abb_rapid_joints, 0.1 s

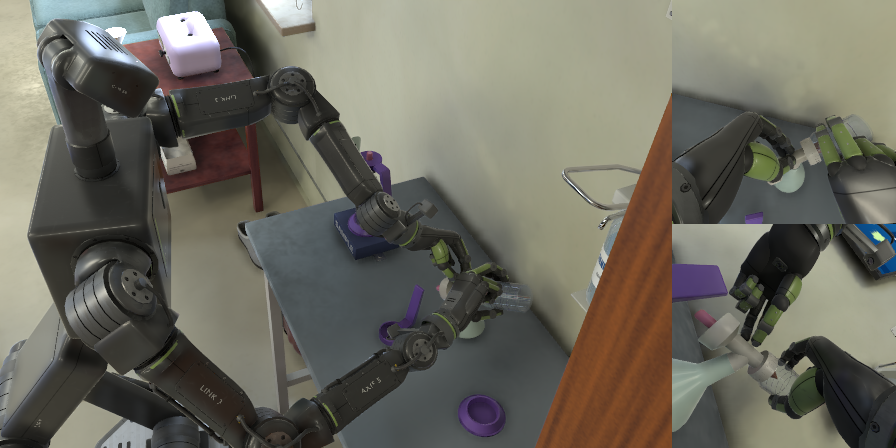R joints 37 24 -39 75 -15 5 19, 693 -104 130, 91 15 -40, 21 66 72, 44, tips 14 17 124, 24 76 125, 7 76 125, -10 42 56, -22 42 51. L joints 94 11 -118 79 -139 48 -24, 646 -39 111, 35 -62 -70, -79 -60 13, 2, tips 18 -38 124, 23 -53 125, 7 -57 126, -10 -41 61, -21 -40 55. Torso joints 407. Base. Camera 242 -893 1095, 13 73 -68, 98 -17 0
T_ROB_R: MoveAbsJ [37.2,23.7,-39.3,75.0,-14.7,5.0,19.0], vmax, fine, tool0;
T_ROB_R: g_MoveTo 44.1;
T_ROB_R: Set_thumb [14.5,16.6,124.3];
T_ROB_R: Set_index [24.4,75.7,125.4];
T_ROB_R: Set_middle [6.5,75.7,125.0];
T_ROB_R: Set_ring [-10.0,42.5,56.1];
T_ROB_R: Set_little [-21.9,41.6,51.0];
T_ROB_L: MoveAbsJ [94.1,10.5,-118.2,79.1,-138.9,47.6,-23.6], vmax, fine, tool0;
T_ROB_L: g_MoveTo 2.0;
T_ROB_L: Set_thumb [18.2,-37.7,123.7];
T_ROB_L: Set_index [23.3,-52.6,124.8];
T_ROB_L: Set_middle [6.6,-56.7,125.6];
T_ROB_L: Set_ring [-9.7,-40.7,61.0];
T_ROB_L: Set_little [-21.3,-40.0,55.4];
Set_torso [407.2];
Set_base [0.0,0.0,0.0];

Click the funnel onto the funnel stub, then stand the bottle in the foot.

T_ROB_R: MoveAbsJ [39.3,25.3,-41.3,77.7,-10.8,0.6,23.4], vmax, fine, tool0;
T_ROB_R: g_MoveTo 29.2;
T_ROB_R: Set_thumb [17.5,52.6,113.4];
T_ROB_R: Set_index [21.8,56.8,121.2];
T_ROB_R: Set_middle [5.2,58.6,120.0];
T_ROB_R: Set_ring [-10.1,42.6,56.0];
T_ROB_R: Set_little [-21.6,41.6,50.9];
T_ROB_L: MoveAbsJ [99.3,14.3,-117.0,84.8,-134.1,49.5,-26.7], vmax, fine, tool0;
T_ROB_L: g_MoveTo 16.9;
T_ROB_L: Set_thumb [18.2,-28.7,123.7];
T_ROB_L: Set_index [23.3,-63.6,124.8];
T_ROB_L: Set_middle [6.6,-65.7,125.6];
T_ROB_L: Set_ring [-9.7,-40.7,63.0];
T_ROB_L: Set_little [-20.7,-39.5,55.8];
Set_base [0.0,-0.1,0.0];
